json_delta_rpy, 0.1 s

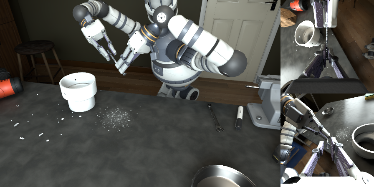R 432 127 174, -11 86 -50, 92 -11 -38, 20. L 419 205 141, 47 -40 -79, -88 -31 -36, 5. Camera 738 812 460, -46 -70 -54, -84 55 0

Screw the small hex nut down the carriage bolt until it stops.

{"right": {"rotation": {"roll": 0.7, "pitch": -11.0, "yaw": 6.3}}, "left": {"grip": 0.00}}
